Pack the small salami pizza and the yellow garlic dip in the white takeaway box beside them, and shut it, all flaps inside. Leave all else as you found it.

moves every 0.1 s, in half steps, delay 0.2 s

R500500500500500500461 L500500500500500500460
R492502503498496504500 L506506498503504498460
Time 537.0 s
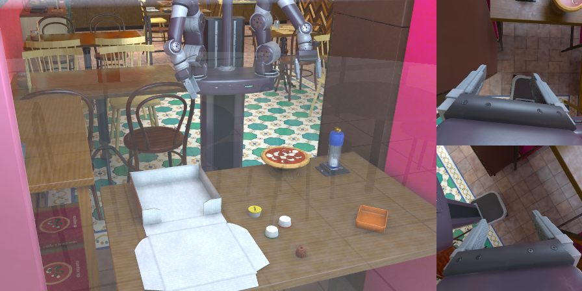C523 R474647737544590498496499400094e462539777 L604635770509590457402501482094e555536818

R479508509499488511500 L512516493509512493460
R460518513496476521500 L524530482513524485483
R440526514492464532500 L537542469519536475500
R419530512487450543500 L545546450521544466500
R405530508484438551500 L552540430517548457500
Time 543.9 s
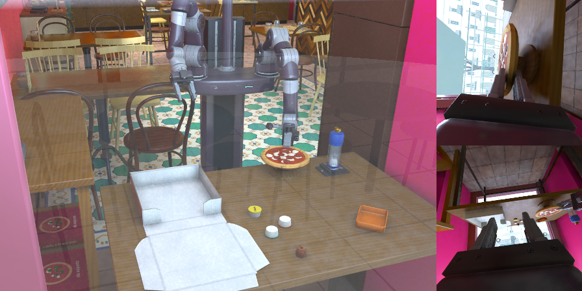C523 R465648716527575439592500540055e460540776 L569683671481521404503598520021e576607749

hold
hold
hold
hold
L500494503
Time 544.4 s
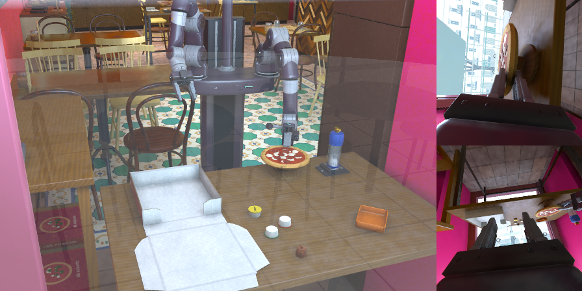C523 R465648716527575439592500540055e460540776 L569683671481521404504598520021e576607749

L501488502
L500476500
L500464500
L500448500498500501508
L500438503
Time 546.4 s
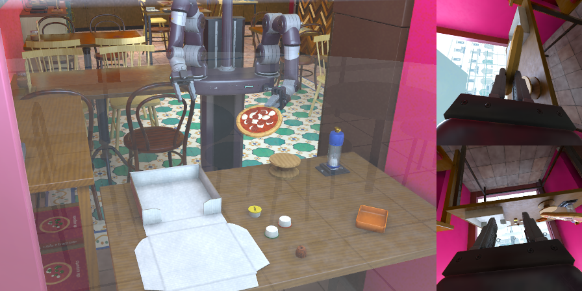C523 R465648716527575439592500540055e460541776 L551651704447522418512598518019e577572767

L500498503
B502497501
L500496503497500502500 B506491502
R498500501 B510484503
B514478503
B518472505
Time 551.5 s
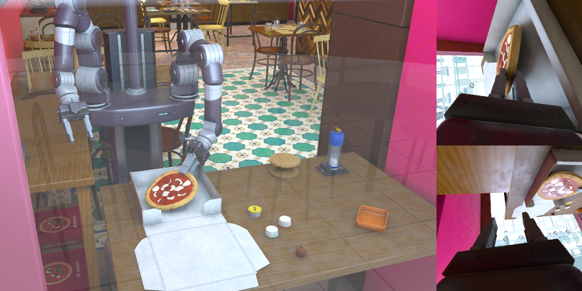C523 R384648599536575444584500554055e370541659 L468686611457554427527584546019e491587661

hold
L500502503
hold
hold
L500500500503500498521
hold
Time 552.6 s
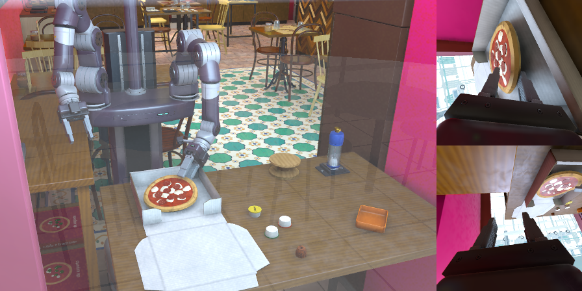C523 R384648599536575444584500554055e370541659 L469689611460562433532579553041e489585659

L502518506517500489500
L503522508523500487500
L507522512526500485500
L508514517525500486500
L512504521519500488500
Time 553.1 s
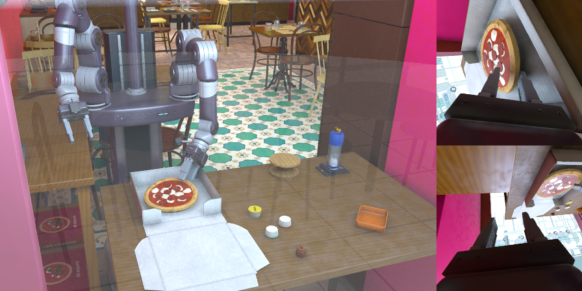C523 R384648599536575444584500554055e370541659 L469693612465572440537569562041e486583658

L512486521514500492500
L510464520509500495500
L507448515505500496500
L505440514
L503446510
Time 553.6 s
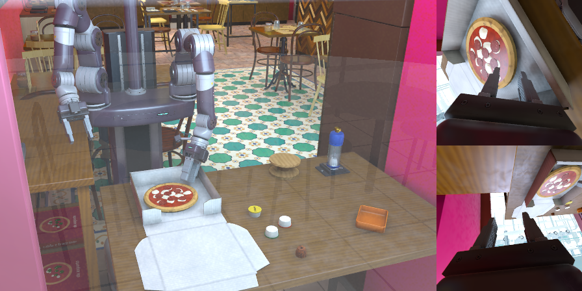C523 R384648599536575444584500554055e370541659 L472691617472583453543555572041e484576659

L503460508
L501476504
hold
hold
hold
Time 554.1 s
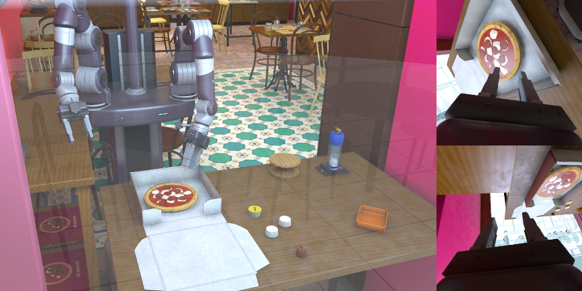C523 R384648599536575444584500554055e370541659 L473680619473584453543554572041e482565665

L508488501499506496520
L521474501496514488500
L540460497493524478500
L559454487492532471500
L580452469491538466500
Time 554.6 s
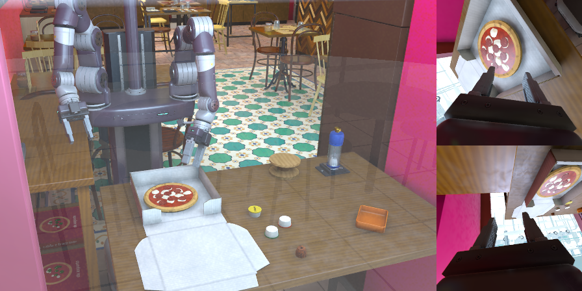C523 R384648599536575444584500554055e370541659 L476676619474585453551553568061e483563666

L596458454489540463500
L606470441489540463500
L609482431490538465500
L608496424489536466500
L604506422489534466500
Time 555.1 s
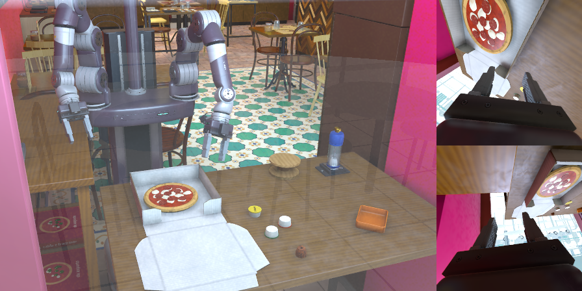C523 R384648599536575444584500554055e369541659 L498666608484587453584537540061e489558668

L600520423489534466500
L595530427489536466500
L579540436490532470500
L561544448490526475500
L540538464492518481500
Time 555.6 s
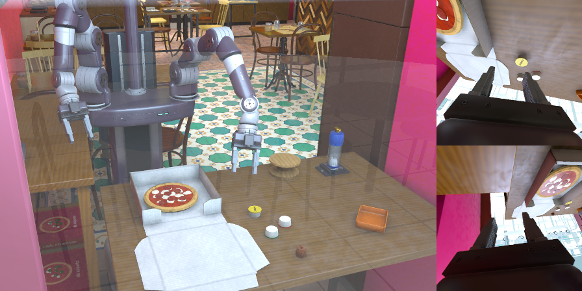C523 R384648599536575444584500554055e369541659 L524671587494586449599511507061e500571659

L522528480496510488500
L508514491
hold
hold
hold
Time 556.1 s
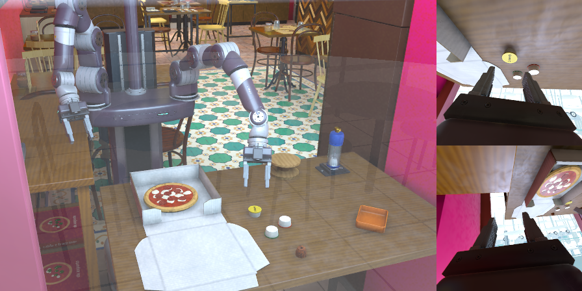C523 R384648599536575444584500554055e369541659 L532679580497584446600500495061e505584654

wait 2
L498510497
L497522490
L497536482
L497546477
L497550477
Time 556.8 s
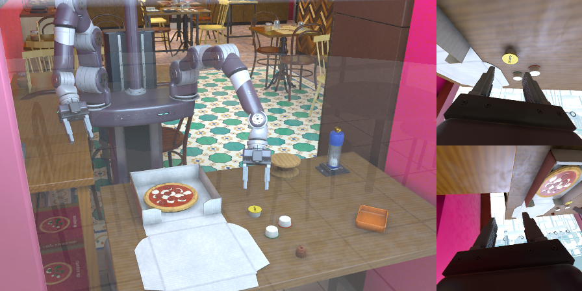C523 R384648600536575444584500554055e370541659 L532681579497584446600500495061e505586653

L498548481
L499544486
L499536488
L498526491
L499516496
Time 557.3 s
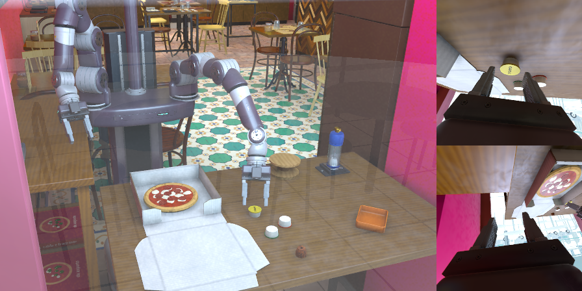C523 R384648599536575444584500554055e370541659 L532694574497584446600500495061e506599648

hold
hold
L500498503
hold
L498498501499500498497
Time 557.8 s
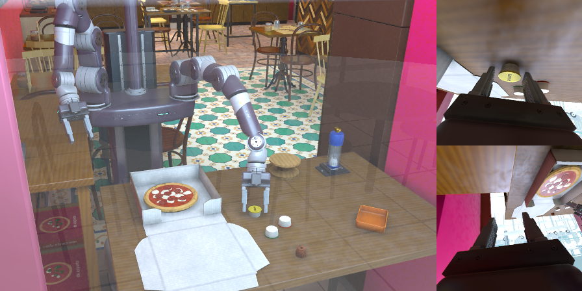C523 R384648599536575444584500554055e369541659 L532698572497584446600500495061e506603647

L498498501499502498496
L498498501500502500497
hold
L500498503500500500497
hold
L500498503500500500497
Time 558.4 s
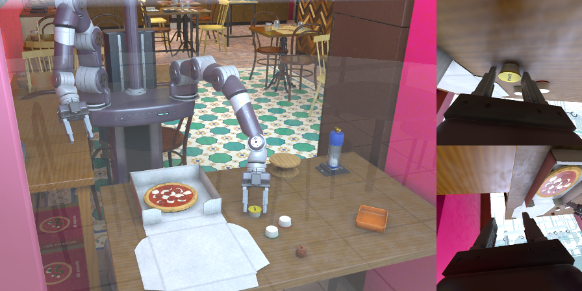C523 R384648599536575444584500554055e370541659 L532698572497584446600500495051e506604647

hold
L498498501500500500497
hold
L498498501500500500497
hold
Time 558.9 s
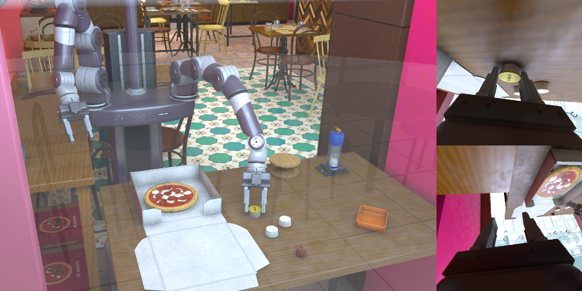C523 R384648599536575444584500554055e370541659 L532698572497584446600500495046e506604647

L500498503500500500497
hold
hold
hold
L500492503
L498484504
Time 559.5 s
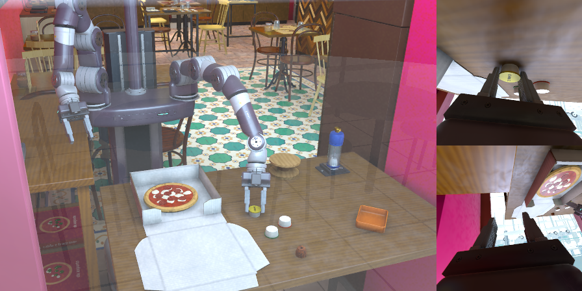C523 R384648599536575444584500554055e370541659 L532698572497584446600500495042e506604647

L499470506
L498460507
L493444511500498500500
L485432509
L469424509500494500500
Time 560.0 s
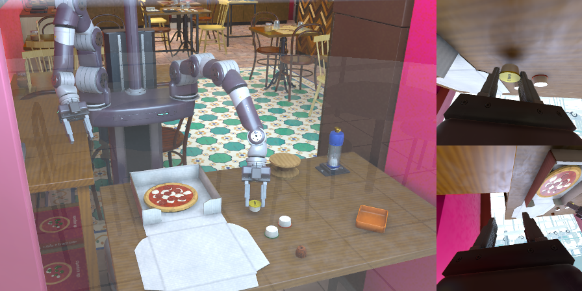C523 R384648599536575444584500554055e370541659 L531692573497584446600500495042e506599648

L455424510500490500500
L435432510500486500500
L416444512500482500500
L400462512500478500500
L394482514501476502500
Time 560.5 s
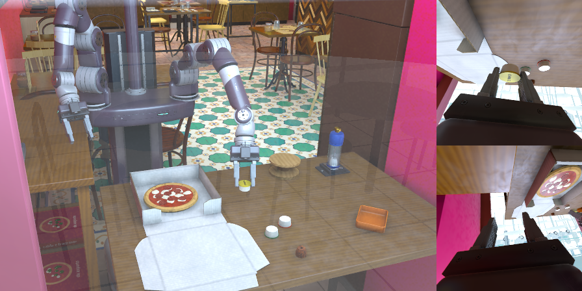C523 R384648599536575444584500554055e370541659 L520674576502584446600499504042e498580651

L394504514501474502500
L401520513500476500500
L417530514500480500500
L436532512500484500500
L457528510500488500500
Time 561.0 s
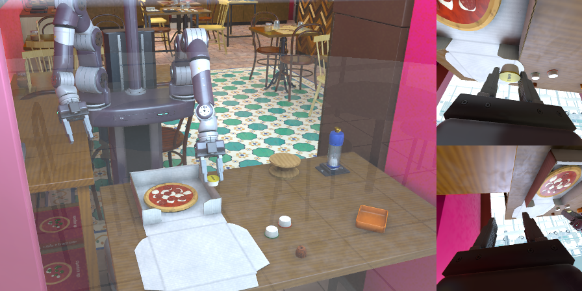C523 R384648599536575444584500554055e370541659 L494673578514584447597499525042e479571652

L475522507500494503500
L488512504500498503500
L497504502
hold
hold
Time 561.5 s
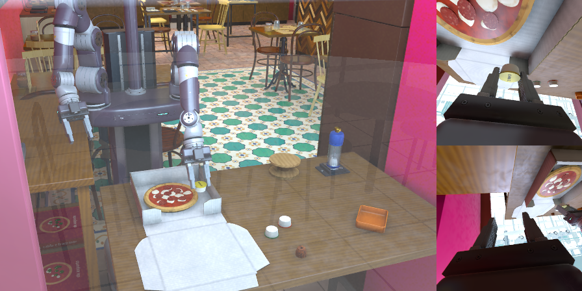C523 R384648599536575444584500554055e370541659 L486679580518584449594500533042e471577652

L501508502
L502518499
L502534496
L504544495e502542486
L502550496
L502546496
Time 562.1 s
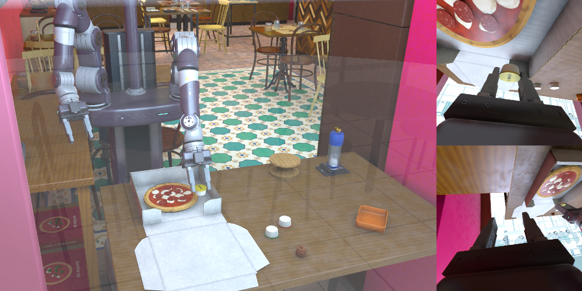C523 R384648599536575444584500554055e370541659 L486683579518584449595500533042e471581651

L502538499
L502532499
L502522499
L501514502
hold
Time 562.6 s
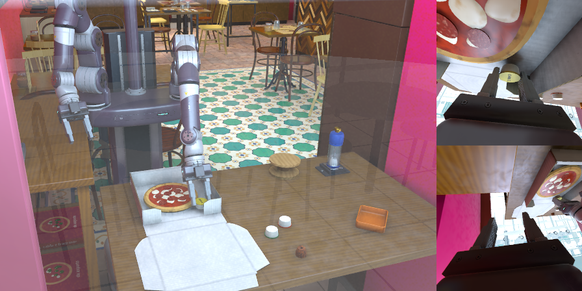C523 R384648599536575444584500554055e370541659 L487696577518584449595500533042e472593649

hold
hold
hold
R507500489501502494500 L500498500500500500510
R515502471504502489500e498510474
R528506445507504482500
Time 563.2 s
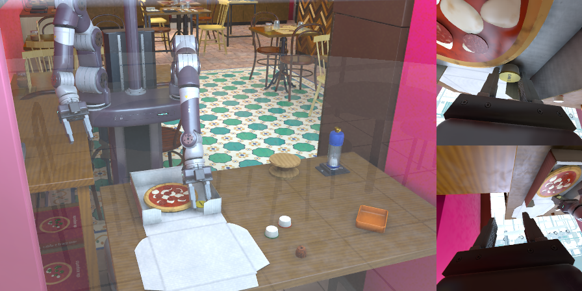C523 R384648599536575444584500554055e370541659 L487697578517584449595500533042e472594649

R541510425507506477500 L500498503
R551514415506508472500 L500488503
R554518413506508472500 L499476506
R557522413506508472500 L496456508
R558528415506508472500 L491442512
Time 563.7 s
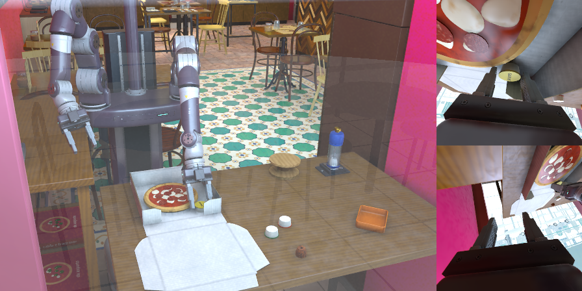C523 R392650584546571446585483550055e370546644 L487696577518584449595500533052e472593649

R559530413506508475500 L476432511499500498500
R559532413506506475500 L458432507
R559536416506506475500 L430438504
R559538419506508475500 L408452503500500500500
R559540419506508475500 L393466502
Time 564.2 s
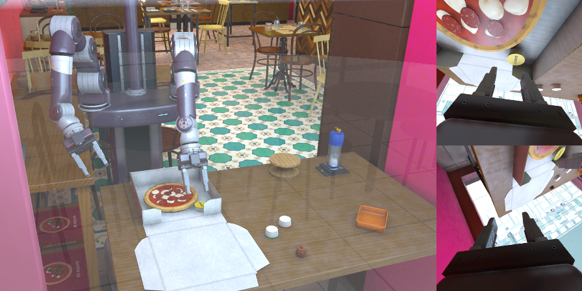C523 R407659561558563448581460542055e374561624 L482682579518583448595500533052e468579652

R560542421506508475500 L388478503497500500500e434484496
R558544422505508474500 L386490503e431494495
R558546425506510472500 L387498501e431506495
R558554427507510469500 L390510502e435520495
R555554430507510469500 L401524503497500500500e438532492
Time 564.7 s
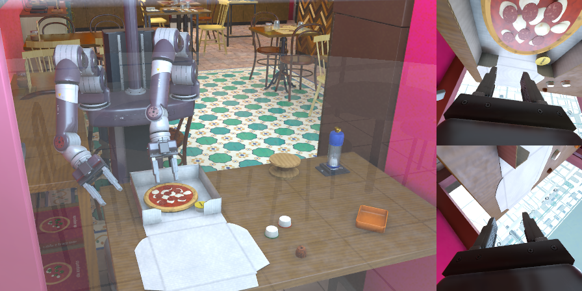C523 R424671537569550447571438534055e382587606 L452674580519583447594500533052e449572652

R546554442507508469500 L426540502
R537550453508508474500 L452550500
R528544468505508481500 L478554497
R521536481501506489500 L496552498
R513524490 L503540500
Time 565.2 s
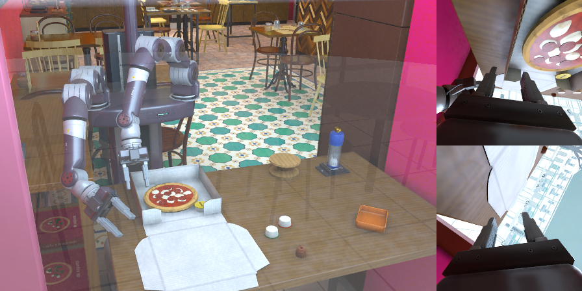C523 R436686521576536446555420524055e386616600 L432683579520582446594499533052e437583649

R506514495 L503526500
L501512502
R501502502
hold
hold
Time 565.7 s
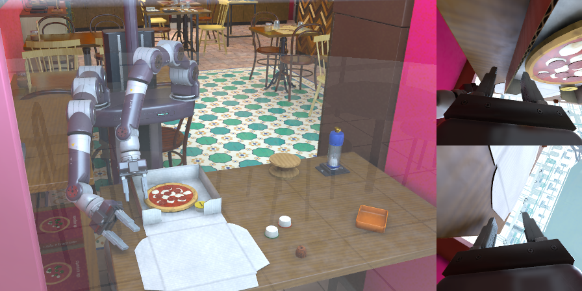C523 R439691519576534445553418523055e387623601 L432691578519582446594500533052e437588647

R500496503
hold
hold
L502498503
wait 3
L500498503500500500460
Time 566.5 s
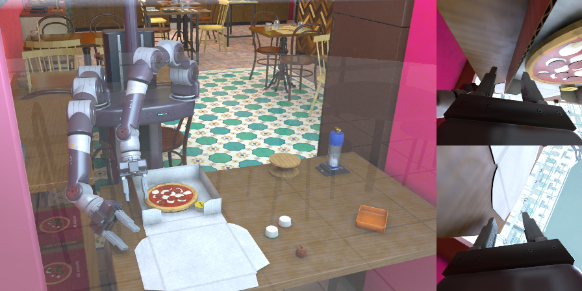C523 R439691519576534444553418523055e387623601 L432691578519582446594500533052e437588648

L500498503500500500460
L502498503500500500460
L502498503
hold
hold
L502496503498500501497
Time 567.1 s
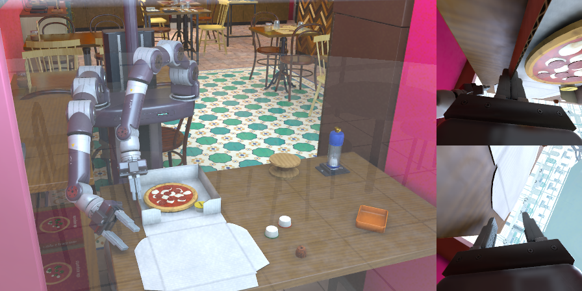C523 R439691519576534444553418523055e387623601 L432691578519582446594500533007e437588648

L504490505498500504500
L504482505498500507500
L505474506497500510500
L506468508496500511500
L509466508495500514500
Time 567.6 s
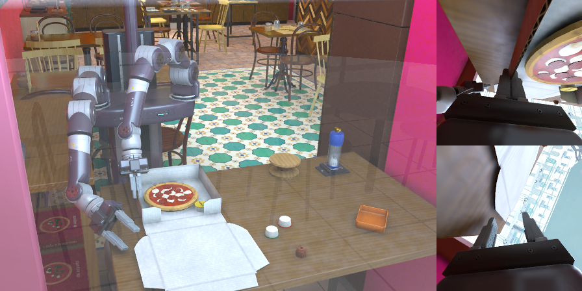C523 R439691519576534444553418523055e387623601 L433689579516582445594503533006e438587648

L506470508496500511500
L506476508496500508500
L504486505
hold
hold
